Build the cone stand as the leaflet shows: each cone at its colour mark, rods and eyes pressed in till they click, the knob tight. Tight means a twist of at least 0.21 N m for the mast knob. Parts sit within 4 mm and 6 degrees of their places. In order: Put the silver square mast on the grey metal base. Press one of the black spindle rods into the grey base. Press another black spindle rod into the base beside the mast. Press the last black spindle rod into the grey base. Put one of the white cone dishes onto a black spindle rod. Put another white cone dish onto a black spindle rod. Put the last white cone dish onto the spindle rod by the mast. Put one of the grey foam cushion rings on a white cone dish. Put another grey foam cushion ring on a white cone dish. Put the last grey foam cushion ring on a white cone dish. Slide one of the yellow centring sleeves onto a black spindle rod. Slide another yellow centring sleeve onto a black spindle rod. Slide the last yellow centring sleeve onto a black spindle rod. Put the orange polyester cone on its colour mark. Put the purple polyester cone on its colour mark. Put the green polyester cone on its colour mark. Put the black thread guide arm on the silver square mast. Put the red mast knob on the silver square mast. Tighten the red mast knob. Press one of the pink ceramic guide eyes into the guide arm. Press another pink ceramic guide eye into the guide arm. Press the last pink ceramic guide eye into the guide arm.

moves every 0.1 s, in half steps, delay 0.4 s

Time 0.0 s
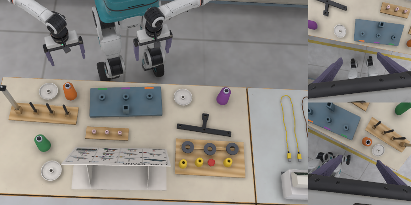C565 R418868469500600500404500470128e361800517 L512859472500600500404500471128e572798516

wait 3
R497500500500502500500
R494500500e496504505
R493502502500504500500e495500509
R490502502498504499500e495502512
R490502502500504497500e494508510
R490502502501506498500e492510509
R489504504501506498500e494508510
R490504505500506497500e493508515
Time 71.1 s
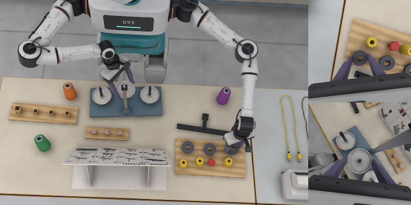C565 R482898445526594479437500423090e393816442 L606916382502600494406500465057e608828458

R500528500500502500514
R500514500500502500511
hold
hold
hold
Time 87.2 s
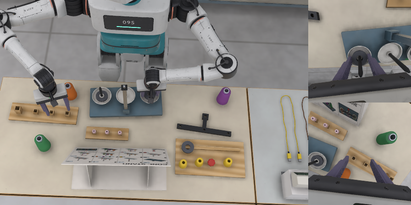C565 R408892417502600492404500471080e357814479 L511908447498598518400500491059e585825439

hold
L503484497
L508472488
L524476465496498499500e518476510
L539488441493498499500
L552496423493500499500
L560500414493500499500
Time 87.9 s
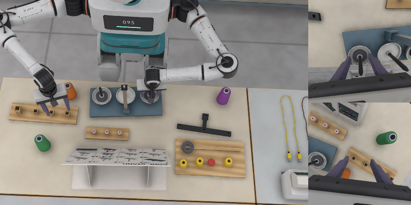C565 R408892417503600492404500471080e357814479 L511905446498598518400500491066e586823439

L562502411493500499500
L561504410493500499500
L559506411491500498500
L561506413491500498510
L561506413493502499500
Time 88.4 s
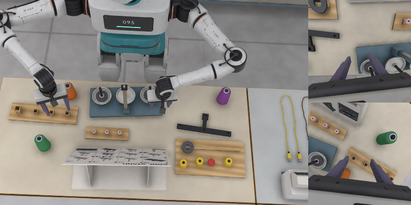C565 R408892417503600492404500471080e357814479 L526903425498599512401499490066e595821445

L559506411493502499500e498498496
L558506413491500498500e492496494
L557506417491500498500
L549506429493500499500
L538504446494500498500
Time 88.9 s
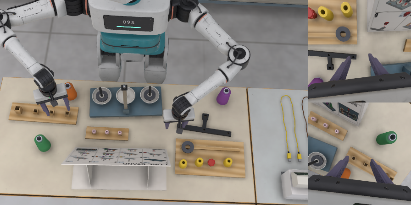C565 R408892417502600492404500471080e357814479 L543905400499600506400499491076e597821447

L520502470
hold
hold
hold
L500518500
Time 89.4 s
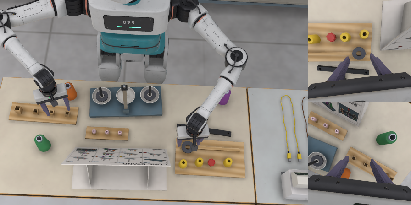C565 R408892417502600492404500471080e357814479 L555906383500600501400500491076e594823445

L500536500
L500538500
L500532500
L500526500
L500522500
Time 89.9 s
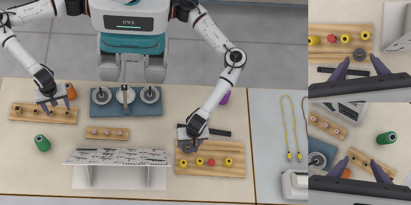C565 R408892417502600492404500471080e357814479 L554909383500600501400500491076e594823444

L500512500
hold
hold
L500500500499500502479
hold
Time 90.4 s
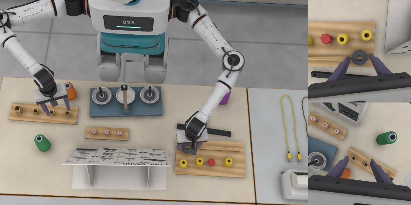C565 R408892417502600492404500471080e357814479 L555917383500600501400500491076e593827444

hold
hold
hold
L500500500500498500497
hold
hold
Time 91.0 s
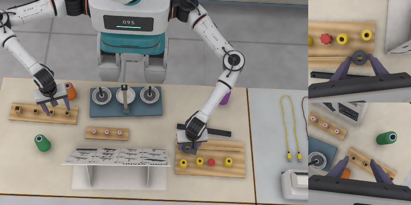C565 R408892417502600492404500471080e357814479 L555917383500600500400500491056e593827444

L495484506
L488468514
L470456532
L452454554
L443452564
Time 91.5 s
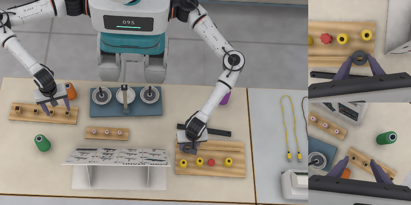C565 R408892417502600492404500471080e357814479 L555917383500600500401500490057e593827444

L438454570
L436454572e498474499
L435454571e491472495
Re502500501 L434456572e488476490
L432458574e482482487
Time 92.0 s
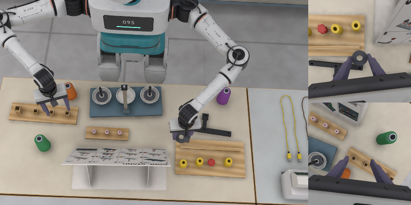C565 R408892417503600492404500471080e357814479 L543904396500600499401500490057e597821447

L432456571e473474482
L432460571
L431460570
L429460568
L426462566
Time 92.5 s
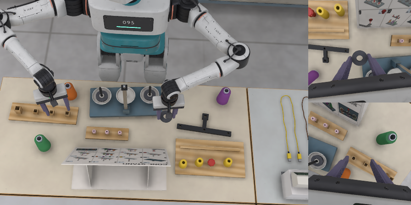C565 R408892417502600492404500471080e358813478 L525891416500600499401500490057e593813444

L423464563
L417472558
L412486548e409478475
L414508537
L424528525
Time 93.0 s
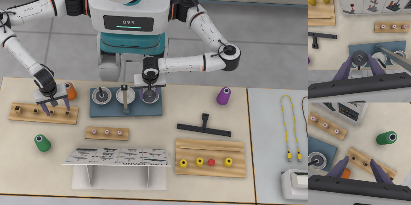C565 R408892417502600492404500471080e358813478 L505880435500600499401500490057e577806437

L454544514
L482554506
L497560500
L500560500
L500560500
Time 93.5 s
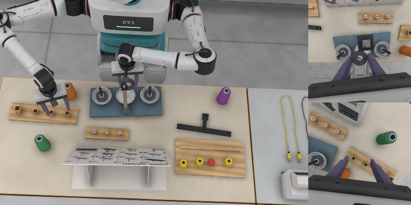C565 R408892417502600492404500471080e358813478 L483882446501600500401501490057e555806431

L500560500
L500556500
L501550498
L500530500
hold
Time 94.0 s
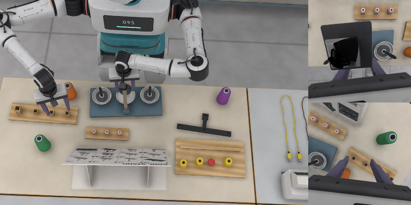C565 R408892417502600492404500471080e358813478 L482898446500600500400500490057e553816429

L500500500
hold
hold
L500504500
L501510498500500500514
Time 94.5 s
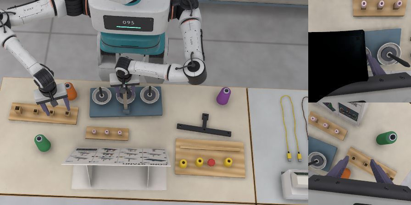C565 R408892417502600492404500471080e358813478 L482907446500600500400500490057e552820429

L500508500500502500509
L500502500
hold
hold
hold
hold
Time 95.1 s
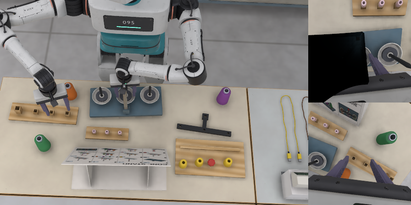C565 R408892417502600492404500471080e358813478 L482908446500600500400500491071e552821429

hold
L500476500497498500500
L501448498493498499500e502458501
L505424494487496497500
L511408493481494497500
L525408489483492499500
L543422484488492498500
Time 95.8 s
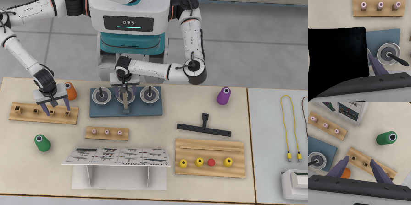C565 R408892417502600492404500471080e358813478 L482903446500600497401499490066e553816429

L563452475497490497500
L580482468504490498500
L589504460507490501500
L591516454507490501492
L591520449506490500500e591518538
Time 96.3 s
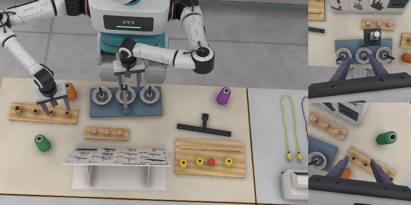C565 R408892417503600492404500471080e358813478 L491881442502599485402499482066e562802433

L589520444501490498500e580512542
L586520442498488499500
L584520441498488499500
L586518439497490497500
L586518439497488497500
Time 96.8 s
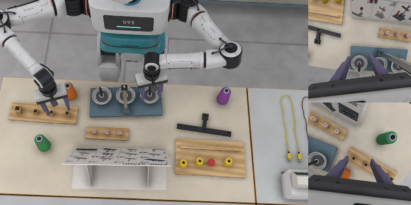C565 R408892417503600492404500471080e358813479 L516885428502600491404499473058e589807443

L584518438497488497500
L584518435497488497500
L584516435495488496500
L584516438494488498500e517504520
L583516436496490499500
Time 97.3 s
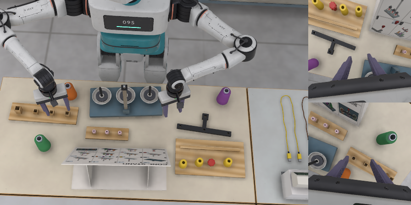C565 R408892417503600492404500471080e357813479 L538890413504599490407500463058e602811452

L584516435497490497500
L584518435497490497500
L583518436497490497500
L583518436498490499500
L581518435498490499500
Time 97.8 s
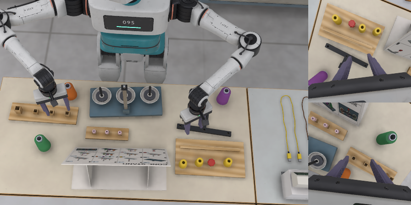C565 R408892417503600492404500471080e358813479 L564895393507599487412500453058e608815458

L580520437500492500500
L577520440502494501500
L565516448500494500500
L549512460498494499500
L525506477
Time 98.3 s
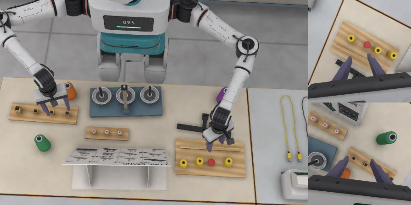C565 R408892417502600492404500471080e358813479 L588900376508599488416500445058e605819454

hold
L498500499
hold
L500504500
L501524498
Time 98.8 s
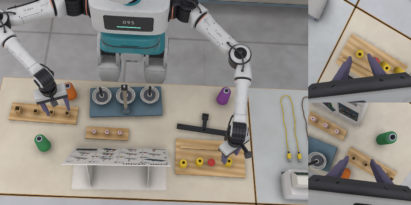C565 R408892417502600492404500471080e358813478 L599903367508599489419500442058e599822448

L502546494
L501554493
L502550494
L504540495
L504530495
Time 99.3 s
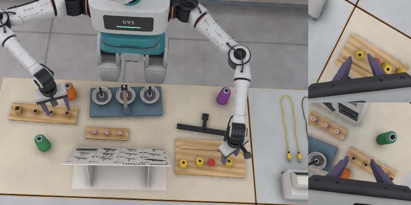C565 R408892417502600492404500471080e358813478 L599908367508599489419500442058e597825447

L500516497
L498506499
hold
L502500501500500500475
hold
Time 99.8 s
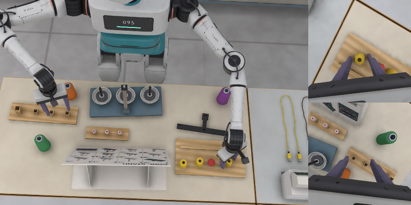C565 R408892417502600492404500471080e358813478 L600918365508599489419500442058e594830445

hold
hold
hold
hold
L500500500500500500494
hold
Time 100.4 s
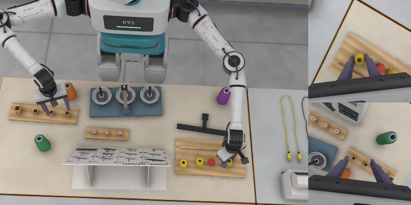C565 R408892417502600492404500471080e358813478 L600918365508599489419500442038e594830445

hold
L495478503
L485456511e521466512
L466446531
L446446551
L437448562502500501500
L432452565
L429456565
L429458565
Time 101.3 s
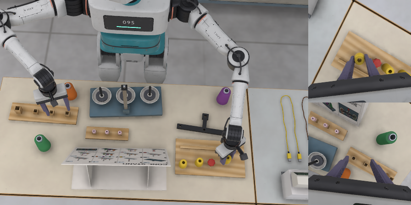C565 R408892417503600492404500471080e358813478 L596910369509599488419500442037e599824449

L429458565
L427458567
L427458567e505478510
L427460567e499478502
L426464566e494480495
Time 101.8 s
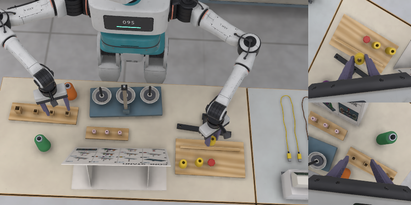C565 R408892417503600492404500471080e358813478 L575896388509599488419500442037e609816459

L425466567
L425468567
L423470569
L422474570
L422480570
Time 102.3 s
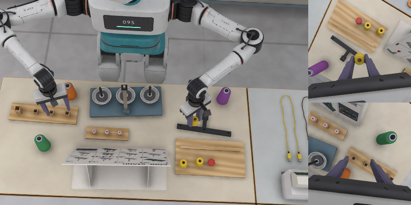C565 R408892417502600492404500471080e358813478 L555885407508599488419500442037e608810460

L423484569e457472464
L421486569e443466459
L421492572
L422500570
L431514562
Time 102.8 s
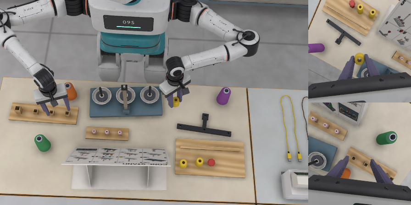C565 R408892417502600492404500471080e358813478 L536878424509599488419500442037e602806453

L445526550
L467536530
L488538511
L496524502
hold
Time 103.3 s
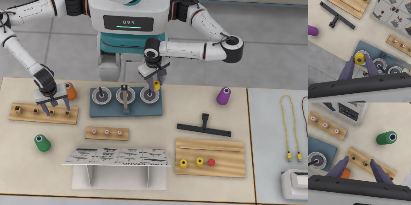C565 R408892417502600492404500471080e358813478 L513878445509599489419501442037e579799439

L500500500
hold
L501502498
L501510498
L500522500
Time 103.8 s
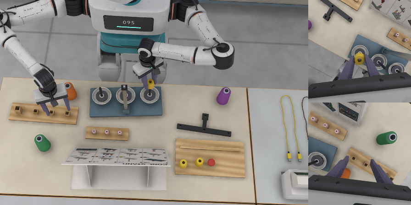C565 R408892417502600492404500471080e358813478 L510884447508599489419500442037e576802437

L500530500
L500534500
L500546500e491522492
L500558500e489528491
L500562500e492534491
L500556500
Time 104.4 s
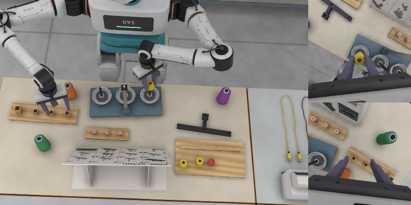C565 R408892417502600492404500471080e358813478 L511890447508599489419501442037e576806436

L500544500
L500532500499500502515
L500516500
hold
hold
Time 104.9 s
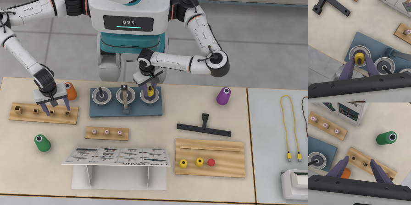C565 R408892417502600492404500471080e358813478 L511905447508599489419501442037e573815434

hold
hold
L500480500
L501458498500498500500
L506450492502490501500
L516452482503480500500
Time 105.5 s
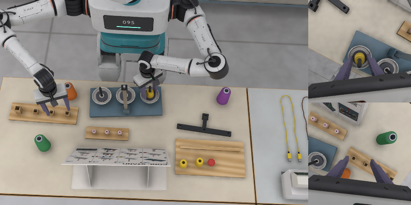C565 R408892417502600492404500471080e358813478 L511908447508599489419500442052e573816434

L530458462503470500500
L542466444503466503500
L550476432503464503500
L554484427502464501506
L553492425500464503500e544498529
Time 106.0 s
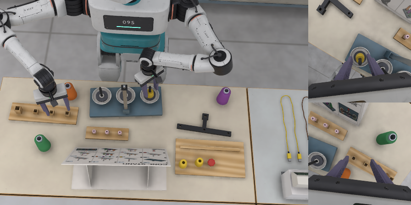C565 R408892417503600492404500471080e358813478 L512898445508599490423500436052e577810436

L555498423500464503500e536500525
L555504423500464503500e526504519
L553508425500464503500e518510513
L549512426500466503500
L549518426499466502500
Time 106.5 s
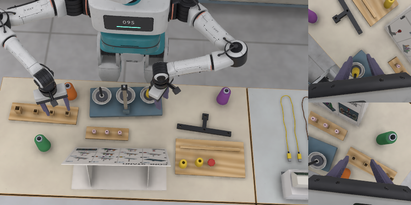C565 R408892417503600492404500471080e358813478 L527892424508600496453500412058e594809446

L549520426499464502500
L548520428500464503500
L548518425497464503500
L548518425497464503500
L549516424497466503500
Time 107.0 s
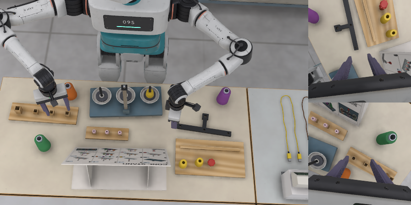C565 R408892417502600492404500471080e358813478 L540895405506600499482500402058e597812448

L549516424499466502500
L548514422497464503500
L546512424496466502500
L540512437497470500500
L530510452497478500500
